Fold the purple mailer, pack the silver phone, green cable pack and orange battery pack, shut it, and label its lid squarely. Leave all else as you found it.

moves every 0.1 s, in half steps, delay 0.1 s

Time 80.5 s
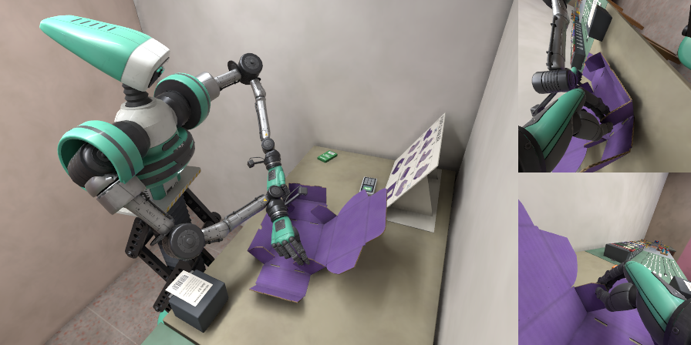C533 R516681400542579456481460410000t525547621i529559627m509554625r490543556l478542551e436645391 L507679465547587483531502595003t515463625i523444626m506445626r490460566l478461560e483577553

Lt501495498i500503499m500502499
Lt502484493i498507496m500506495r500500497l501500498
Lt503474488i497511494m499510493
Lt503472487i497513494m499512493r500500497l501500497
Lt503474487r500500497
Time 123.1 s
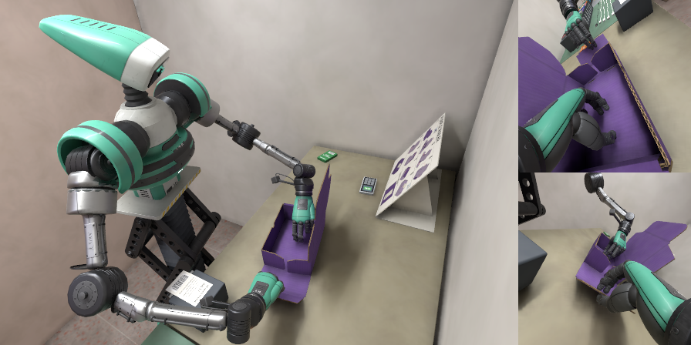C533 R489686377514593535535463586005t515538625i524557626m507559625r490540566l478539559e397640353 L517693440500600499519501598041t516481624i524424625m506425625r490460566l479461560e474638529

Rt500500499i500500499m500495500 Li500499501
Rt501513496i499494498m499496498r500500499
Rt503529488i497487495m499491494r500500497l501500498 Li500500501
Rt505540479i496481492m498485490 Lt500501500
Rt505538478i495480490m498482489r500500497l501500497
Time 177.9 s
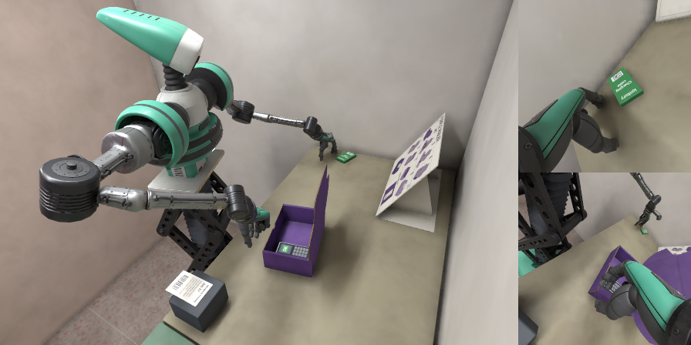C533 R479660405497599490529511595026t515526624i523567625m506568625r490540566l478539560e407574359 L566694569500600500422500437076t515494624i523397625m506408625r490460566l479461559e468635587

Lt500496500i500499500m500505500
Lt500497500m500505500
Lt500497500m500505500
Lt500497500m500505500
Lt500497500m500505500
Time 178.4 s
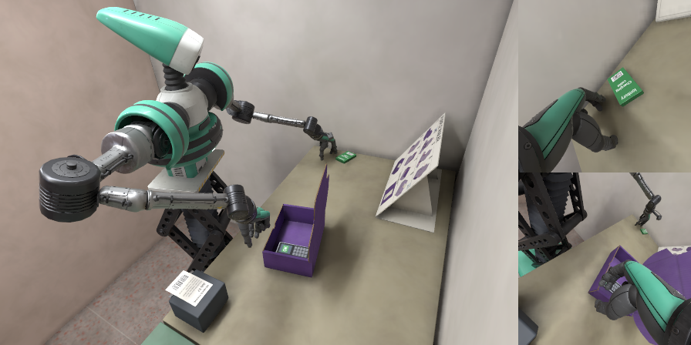C533 R479660405497599490529511595026t515526624i523567625m506568625r490540566l478539560e407574359 L566694569500600500422500437067t515489624i523397625m506415625r490460566l479461559e468635587

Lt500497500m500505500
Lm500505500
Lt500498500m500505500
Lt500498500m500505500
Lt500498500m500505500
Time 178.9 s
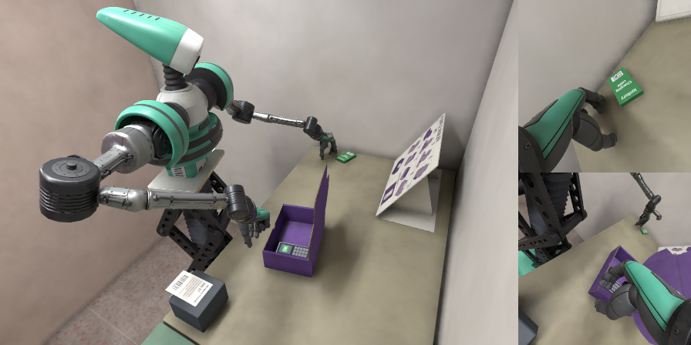C533 R479660405497599490529511595026t515526624i523567625m506568625r490540566l478539560e407574359 L566694569500600500422500437060t515485624i523397625m506423625r490460566l479461559e468635587

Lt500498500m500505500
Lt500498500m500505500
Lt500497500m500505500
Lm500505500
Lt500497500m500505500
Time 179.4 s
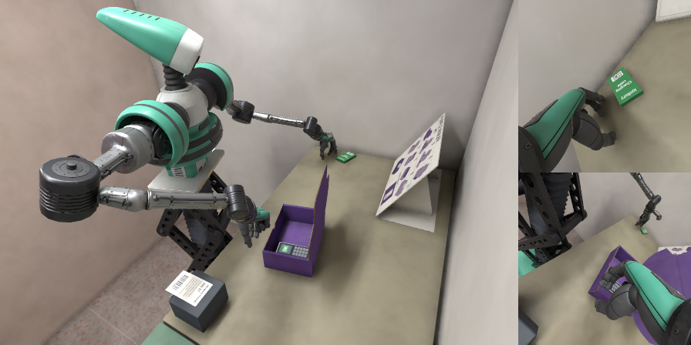C533 R479660405497599490529511595026t515526624i523567625m506568625r490540566l478539560e407574359 L566694569500600500422500437053t515482624i523397625m506431625r490460566l479461559e468635587

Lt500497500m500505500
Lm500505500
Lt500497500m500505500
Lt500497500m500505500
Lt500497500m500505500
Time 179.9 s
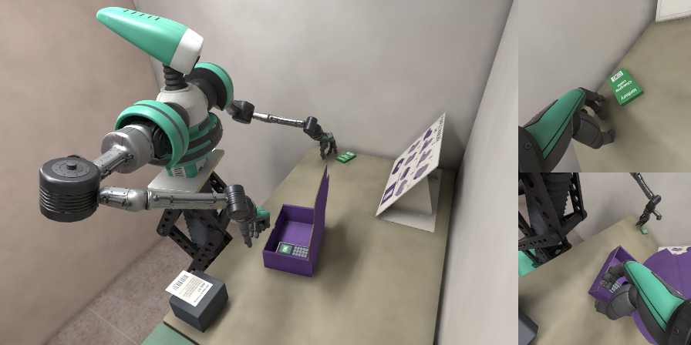C533 R479660405497599490529511595026t515526624i523567625m506568625r490540566l478539560e407574359 L566694569500600500422500437045t515478625i523397625m506439625r490460566l479461559e468635587

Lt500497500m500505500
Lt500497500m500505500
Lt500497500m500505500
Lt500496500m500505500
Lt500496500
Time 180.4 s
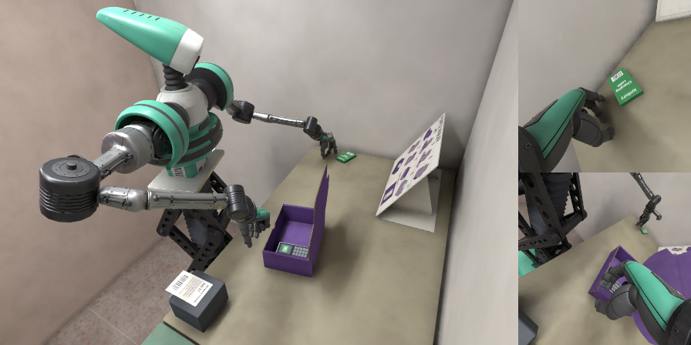C533 R479660405497599490529511595026t515526624i523567625m506568625r490540566l478539560e407574359 L566694569500600500422500437037t515474625i523397625m506447626r490460566l479461559e468635587

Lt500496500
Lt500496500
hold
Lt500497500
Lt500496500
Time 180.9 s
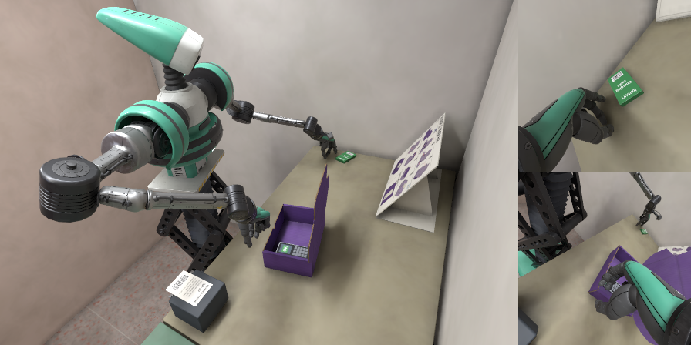C533 R479660405497599490529511595026t515526624i523567625m506568625r490540566l478539560e407574359 L566694569500600500422500437030t515468625i523397625m506449625r490460566l479461559e468635587

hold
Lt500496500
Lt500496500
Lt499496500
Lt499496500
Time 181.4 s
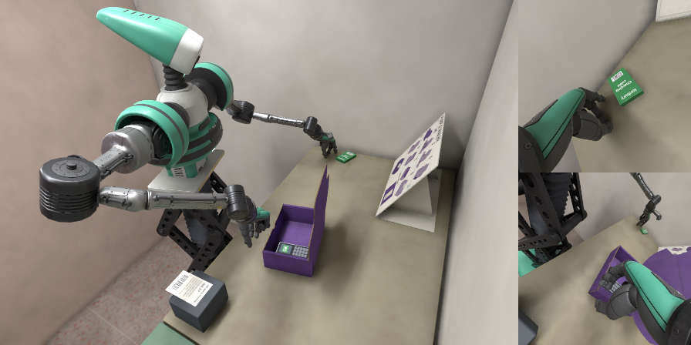C533 R479660405497599490529511595026t515526624i523567625m506568625r490540566l478539560e407574359 L566694569500600500422500437024t516463625i523397625m506449625r490460566l479461559e468635587

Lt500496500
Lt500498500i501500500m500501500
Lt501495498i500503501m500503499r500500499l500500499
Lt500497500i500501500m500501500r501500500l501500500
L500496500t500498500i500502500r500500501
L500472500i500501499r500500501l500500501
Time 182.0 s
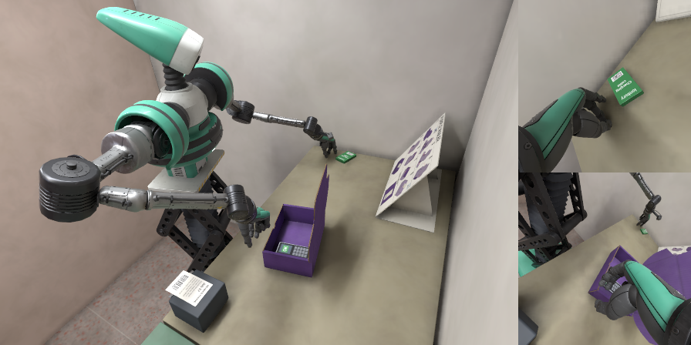C533 R479660405497599490529511595026t515526624i523567625m506568625r490540566l478539560e407574359 L566694569500600500422500437019t515458624i523400626m506449626r490460565l479461559e468635587

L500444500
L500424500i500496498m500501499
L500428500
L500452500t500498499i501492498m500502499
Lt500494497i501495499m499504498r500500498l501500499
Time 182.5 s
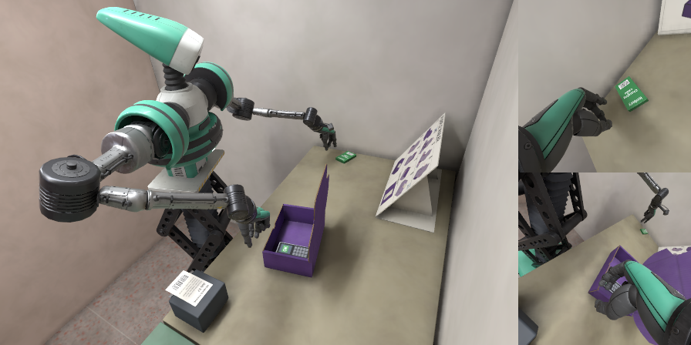C533 R479660405497599490529511595026t515526624i523567625m506568625r490540566l478539560e407573359 L566681569500600500422500437017t515458625i523405627m506449626r490460566l478461560e469631590

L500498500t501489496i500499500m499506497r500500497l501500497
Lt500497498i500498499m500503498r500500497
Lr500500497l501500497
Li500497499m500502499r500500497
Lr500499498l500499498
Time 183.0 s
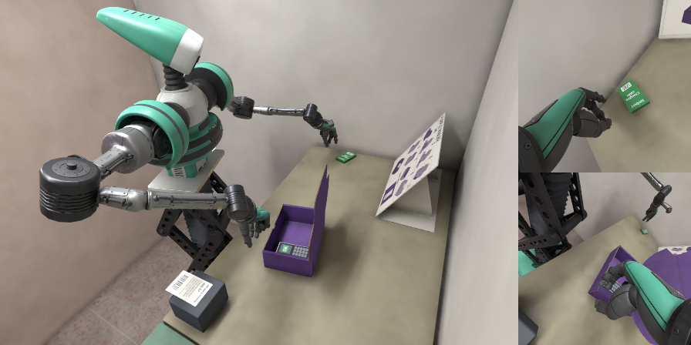C533 R480660405497599490529511595026t515526624i523567625m506568625r490540566l478539560e407574359 L566679569500600500422500437017t516456623i524400626m507450625r490460563l479461557e469631590

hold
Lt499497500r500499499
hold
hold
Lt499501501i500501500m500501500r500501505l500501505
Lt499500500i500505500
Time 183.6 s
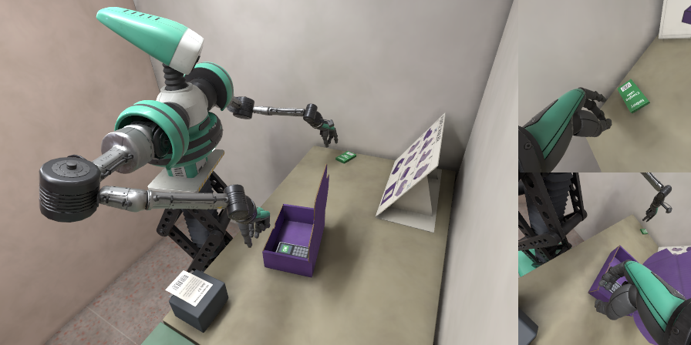C533 R479660405497599490529511595026t515526624i523567625m506568625r490540566l478539560e407574359 L566679569500600500422500437018t516456624i524398625m506449626r490459561l479460555e469631590

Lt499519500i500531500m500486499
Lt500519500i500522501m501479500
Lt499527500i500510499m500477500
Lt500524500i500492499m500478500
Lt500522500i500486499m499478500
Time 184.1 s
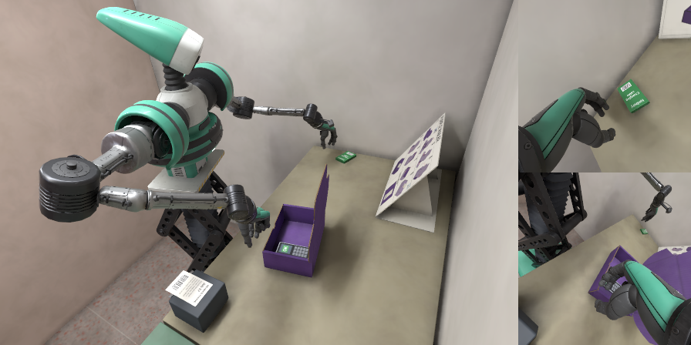C533 R479660405497599490529511595026t515526624i523567625m506568625r490540566l478539560e407574359 L566679569500600500422500437042t515480625i524421626m507427626r490460566l479461560e469631590

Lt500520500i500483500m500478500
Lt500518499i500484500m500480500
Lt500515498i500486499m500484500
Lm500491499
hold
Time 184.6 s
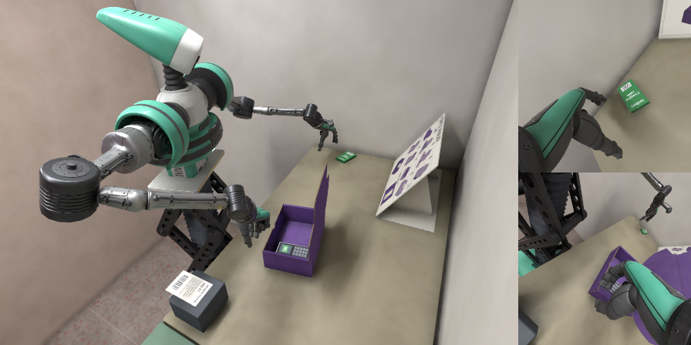C533 R479660405497599490529511595026t515526624i523567625m506568625r490540566l478539560e407574359 L566679569500600500422500437096t515510624i524396625m506396626r490460566l479461560e469631590

hold
hold
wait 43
L507500497504512501500t500493501i500503500m500504500
L515502495507526500500t500491501i500505500m500506500
L522502493510540499500t500492501i500503500m500506500
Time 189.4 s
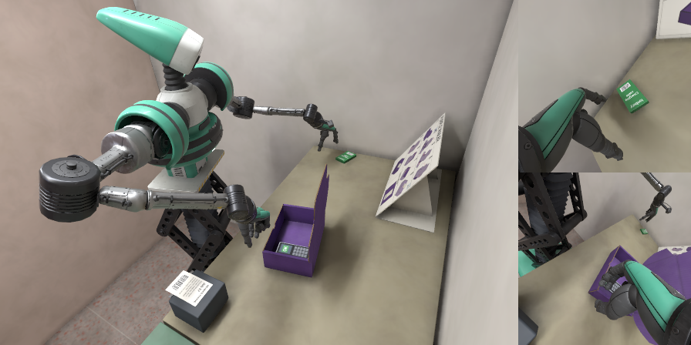C533 R479660405497599490529511595026t515526624i523567625m506568625r490540566l478539560e407574359 L567679569500600502419501441096t515508624i523399626m506396625r490460566l479461560e469631590

L524502492513550499500t500495500i500499499m500506500
L527502492516556498500m500505500
L530504491516558498500
L530504491514558500500t500498500i501493498
L527504492514558500500t500493501i500496499m500504500r500499499l500500499
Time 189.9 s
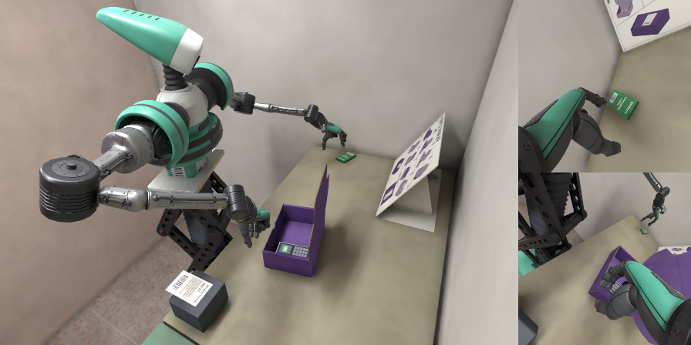C533 R479660405497599490529511595026t515526624i523567625m506568625r490540566l478539560e407574359 L574680567504599513402506483082t516501624i523405627m506404625r490460566l479461560e471626593

L527502492516558498500t500501500i501497498m500501500r500500501l501500500
L527504492516558498500r500500501l501500500
L528504490514558500500i500498499
L527504492514558500500i500496498
L529504493516558498500i500496498
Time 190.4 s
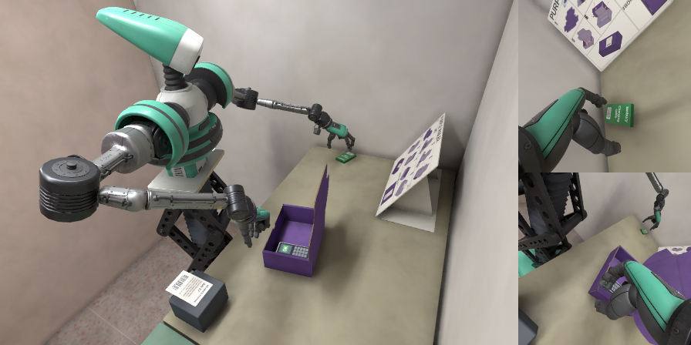C533 R479660405497599490529511595026t515526624i523567625m506568625r490540566l478539560e407573359 L581681565513597522406505533081t515502624i523405627m506405625r490460566l479461560e474622594

L526504493516556498500i501496498
L522504493513548499500t500495501i500493498m500502500r500500499
L516502494510536499500t500490501i500496499m500504500r500500497l500500498
L509500497504520501500t500486501i500499499m500506500l500500497
Lt500504500i501499499m500498501r500500501l499500500
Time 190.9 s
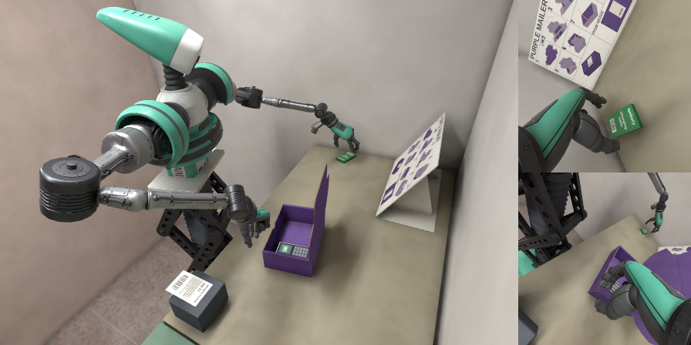C533 R480660405497599490529511595026t515526624i523567625m506568625r490540566l478539560e407573359 L587682563523594525426500567075t515495625i523403627m506408625r491460565l479461559e480620592

L499500502500502500500i500503499m500496500l500500502
Li500499498l500500502
Li500501498m500498500
Li501497498
L500508500
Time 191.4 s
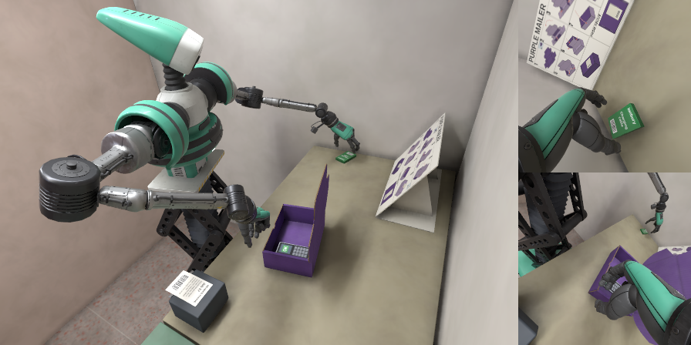C533 R479660405497599490529511595026t515526624i523567625m506568625r490540566l478539560e407573359 L587682563524594525427500569081t515501625i523407626m506405625r490460566l479461560e481620592

L500522500
L501538498
L501548498
L500546500
L498536499
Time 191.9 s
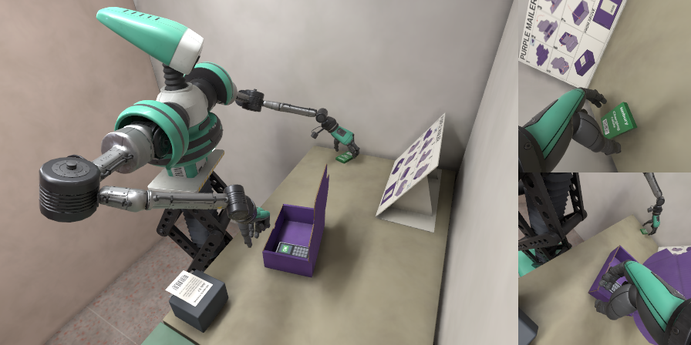C533 R479660405497599490529511595026t515526624i523567625m506568625r490540566l478539560e407574359 L587690563523594525427500569082t515501625i524404625m506404625r490460566l479461560e481623589

L500522500
hold
hold
hold
Lt500497500i500507501m500505500
hold
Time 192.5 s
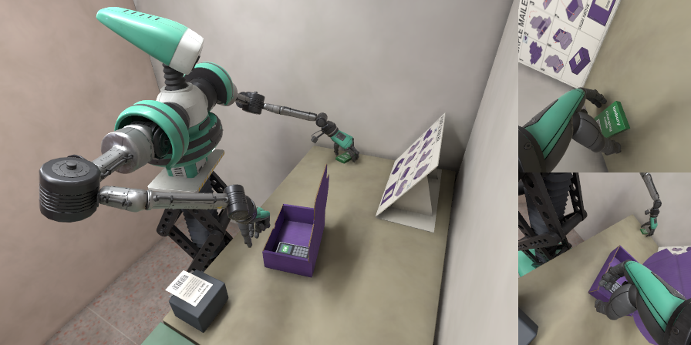C533 R479660405497599490529511595026t515526624i523567625m506568625r490540566l478539560e407573359 L587694563524594525427500569082t515501625i524404625m506404625r490460566l479461560e482625588

hold
Lt499498500i500504500m500505500
Lt499498500m500505500
Li500503500m500505500
Lt500498500i500504500m500505500
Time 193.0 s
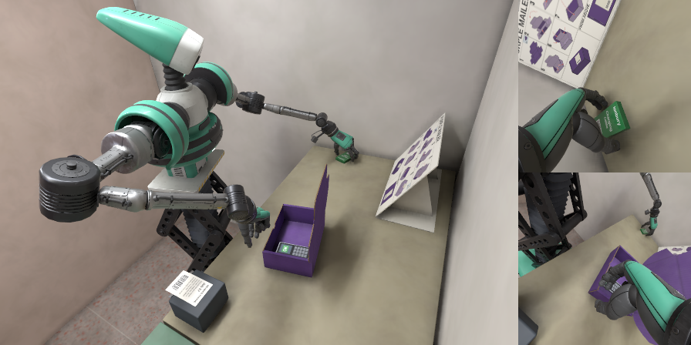C533 R479660405497599490529511595026t515526624i523567625m506568625r490540566l478539560e407574359 L587694563524594525427500569070t515498625i524412626m506412625r490460566l479461560e482625588

Lt500498500m500505500
Li500504500m500505500
Lt500498500i500504500m500505500
Lt500498500i500504500m500505500
Lt500498500i500505500m500505500
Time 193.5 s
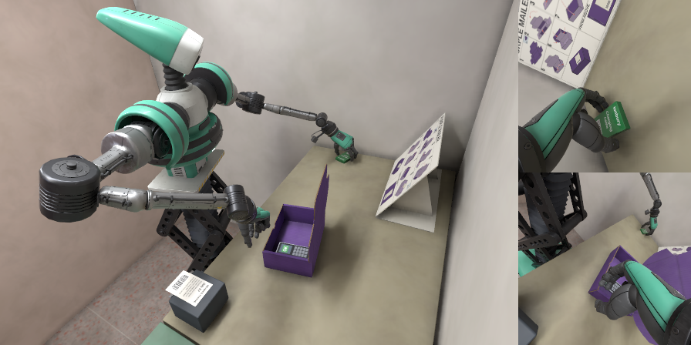C533 R479660405497599490529511595026t515526624i523567625m506568625r490540566l478539560e407574359 L587694563524594525427500569062t515495625i524417626m506420626r490460566l479461560e482625588

Lt500498500i500505500m500505500
Lt500497500i500505500m500505500
Li500505500m500502500
Lt500502500i500506500m500500499
Li500506500
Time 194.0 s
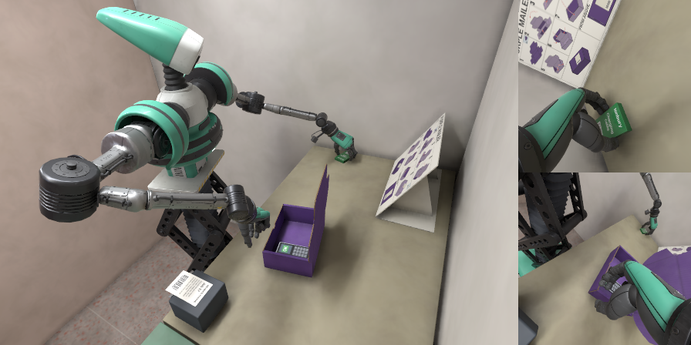C533 R479660405497599490529511595026t515526624i523567625m506568625r490540566l478539560e407574359 L587694563524594525427500569054t515493625i524423626m506425626r490460566l479461560e481625588

Li500506500
Li500507499
Lt500502499i500507499
Lt500496500i500502499m500501500
Lt501489500i499502499m500504499r500500497l500499498
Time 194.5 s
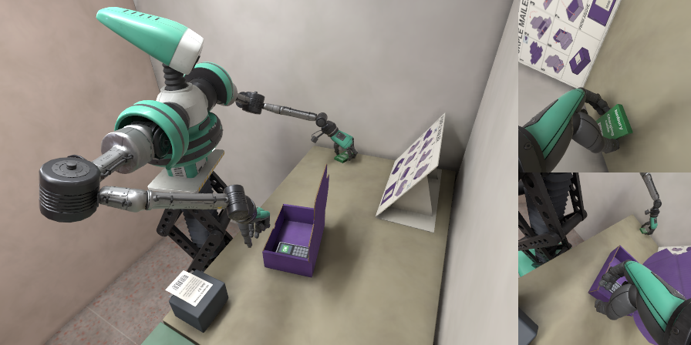C533 R479660405497599490529511595026t515526624i523567625m506568625r490540566l478539560e407574359 L587694563524594525427500569054t515497625i524431625m506425625r490460566l479461560e481625588

Lt501484500i499504499m500506499l501500497
Lt501487500r500500497l501500497
L500484500t501487499i499509498m500506499r500500497l501500497
L500456500i499510499
L502432501m500506499r500500497l500500498
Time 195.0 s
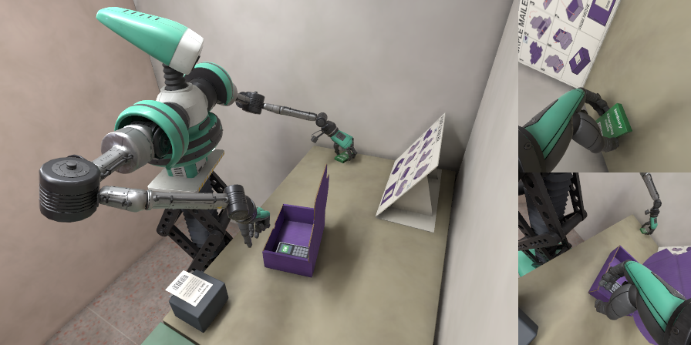C533 R479660405497599490529511595026t515526624i523567625m506568625r490540566l478539560e407574359 L587693563523594525427500569050t515493625i524430625m506427625r491460562l479461556e481625588

L501422498t500486500r499500497l500500498
L500438500
L500466500m500502500r500499497l500499498
hold
hold
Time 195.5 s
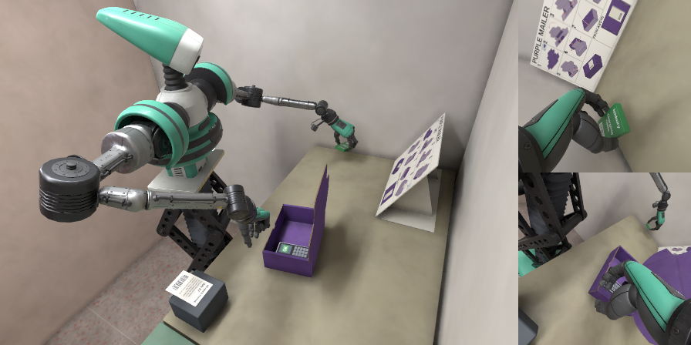C533 R479660405497599490529511595026t515526624i523567625m506568625r490540566l478539560e407574359 L587679563524594525427500569048t514493625i524430626m506430625r490460558l479460553e480619592

Lt502487499i499510497m500503499r499499499l500499499
L497498498500502500500
L482494481500506500500
L465488462501512498500r500498499l500499499
L445482442499518497500
